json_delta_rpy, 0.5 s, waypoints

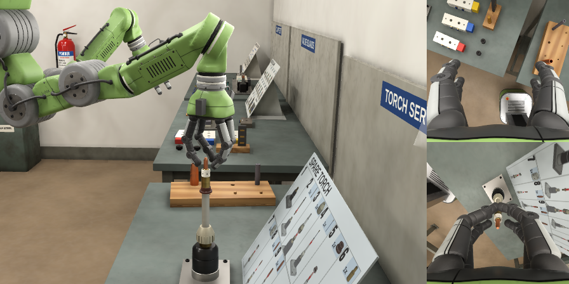R 481 -496 1055, 0 0 -100, 70 -72 -1, 0, tips 18 -4 145, 18 5 145, -18 20 147, -18 -20 147. L 535 273 1095, 46 0 -89, 0 -100 0, 126, tips 18 74 147, 18 -74 147, -18 -74 147, -18 74 147. Base. Camera 177 -1447 1363, 30 92 -26, 95 -31 1

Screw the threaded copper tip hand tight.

{"right": {"position": {"x": 0.1, "y": 0.0, "z": 0.0}, "grip": 0.17, "thumb": {"thumb_x": 0.0, "thumb_y": -14.9, "thumb_z": 2.0}, "index": {"index_x": 0.0, "index_y": 13.0, "index_z": 2.0}, "middle": {"middle_x": 0.0, "middle_y": -1.5, "middle_z": 0.0}, "ring": {"ring_x": 0.0, "ring_y": 1.5, "ring_z": 0.0}}, "left": {"position": {"x": 0.0, "y": -0.1, "z": 0.1}, "rotation": {"roll": 0.0, "pitch": -0.1, "yaw": 0.0}, "index": {"index_x": 0.0, "index_y": -0.1, "index_z": 0.0}, "ring": {"ring_x": 0.0, "ring_y": 0.1, "ring_z": 0.0}}, "base": {"forward": -0.1, "left": -0.1, "turn_left": 0.0}}
